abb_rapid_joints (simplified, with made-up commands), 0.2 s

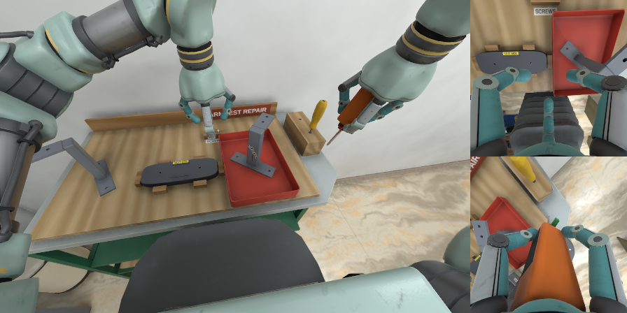R joints 130 64 -90 127 -119 132 -6, 372 -321 1099, 28 -8 -96, -90 -36 -23, 41, tips 0 -28 145, 28 16 146, -23 12 146. L joints 104 13 -72 98 -128 132 -21, 448 -2 1061, 10 -5 -99, 50 -86 9, 62, tips 0 39 141, 34 -20 140, -33 -20 141. Torso joints 283. Base. Head -8 48. Camera 103 -14 1317, 66 -10 -75, -15 -99 0
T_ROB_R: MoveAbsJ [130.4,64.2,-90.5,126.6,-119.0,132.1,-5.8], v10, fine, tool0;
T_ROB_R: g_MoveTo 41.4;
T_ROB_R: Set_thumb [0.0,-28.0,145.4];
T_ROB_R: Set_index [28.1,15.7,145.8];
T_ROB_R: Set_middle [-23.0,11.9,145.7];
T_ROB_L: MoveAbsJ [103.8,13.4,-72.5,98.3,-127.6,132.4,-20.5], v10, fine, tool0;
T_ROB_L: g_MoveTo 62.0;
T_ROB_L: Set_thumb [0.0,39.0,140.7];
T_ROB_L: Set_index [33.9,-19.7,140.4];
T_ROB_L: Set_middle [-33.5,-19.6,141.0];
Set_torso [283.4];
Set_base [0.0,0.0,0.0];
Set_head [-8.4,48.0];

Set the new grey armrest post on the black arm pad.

T_ROB_R: MoveAbsJ [130.6,64.2,-90.5,126.5,-119.0,132.3,-5.9], v10, fine, tool0;
T_ROB_R: g_MoveTo 26.4;
T_ROB_R: Set_thumb [0.0,1.2,129.5];
T_ROB_R: Set_index [-10.7,-5.5,120.8];
T_ROB_R: Set_middle [13.9,-8.1,118.6];
T_ROB_L: MoveAbsJ [103.9,18.2,-72.7,99.7,-128.3,136.5,-13.6], v150, fine, tool0;
T_ROB_L: g_MoveTo 61.7;
T_ROB_L: Set_thumb [0.0,38.9,140.7];
T_ROB_L: Set_index [33.9,-19.5,140.5];
T_ROB_L: Set_middle [-33.4,-19.4,141.1];
Set_base [0.1,0.0,0.0];
